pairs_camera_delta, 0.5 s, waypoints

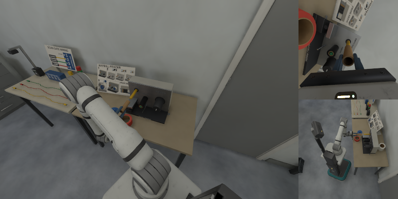R -196 76 848, 34 -65 68, -46 -74 -48, 31. Base. Head -46 44. Camera 842, 0 -72 -70

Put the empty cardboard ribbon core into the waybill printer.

position x=+33 y=-62 z=+65 rotation rx=+0.0 ry=-0.6 rz=-0.6 grip=-2 | base forward=+0 left=+0 turn_left=+0.0
